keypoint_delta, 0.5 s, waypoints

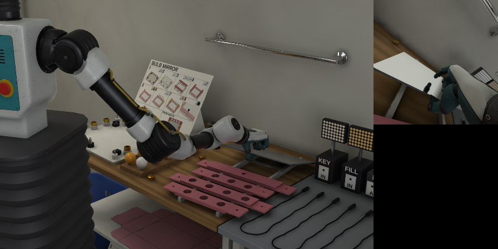R 246 710 1674, 30 93 23, 67 -38 64, 28, tips 17 23 107, 23 91 126, 5 40 64, -10 38 59, -21 38 54. Base. Camera 779, 0 34 94, 100 1 0

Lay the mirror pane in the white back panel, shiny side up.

R501483504519491514499499496t500501500i498473499m501500501r500501500l501500500 B500500500
